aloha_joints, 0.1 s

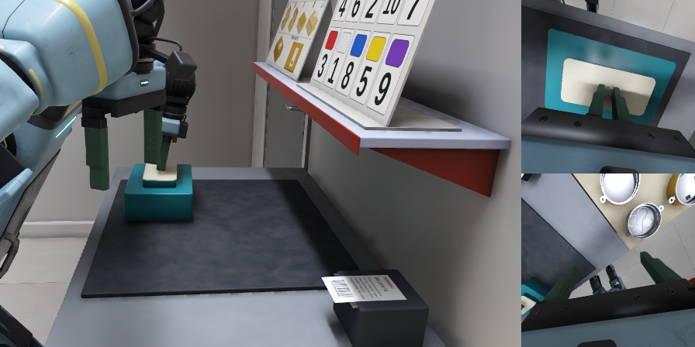R joints 157 73 -86 126 127 -115 89, 311 -332 1140, -1 0 -100, -45 -90 1, 110. L joints 119 62 -80 134 108 -100 -106, 331 249 967, -18 -1 -98, -1 100 -1, 15. Torso joints 391. Base. Camera 375 -954 1330, 16 94 -30, 99 -15 5
[2.074, 1.081, -1.399, 2.340, 1.879, -1.742, -1.842, 0.13, 2.744, 1.269, -1.503, 2.205, 2.211, -2.006, 1.551, 1.00, 0.391, 0.000, 0.000, 0.000]

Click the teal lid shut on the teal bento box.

[2.077, 1.079, -1.396, 2.338, 1.885, -1.745, -1.841, 0.00, 2.743, 1.270, -1.504, 2.206, 2.210, -2.005, 1.550, 1.00, 0.391, 0.000, 0.000, 0.000]
